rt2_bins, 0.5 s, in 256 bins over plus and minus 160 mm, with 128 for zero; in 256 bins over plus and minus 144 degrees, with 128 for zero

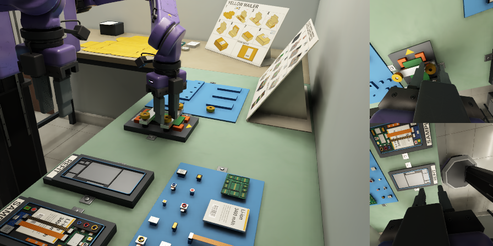R 381 -268 157, 0 0 -100, -100 0 0, 33. L 520 -28 56, 0 0 -100, -48 -87 0, 35. Base. Camera 785 -702 411, -27 85 -46, 95 32 4

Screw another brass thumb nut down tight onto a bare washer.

0 128 128 128 128 128 128 165 128 128 128 128 128 184 160 128 128 128
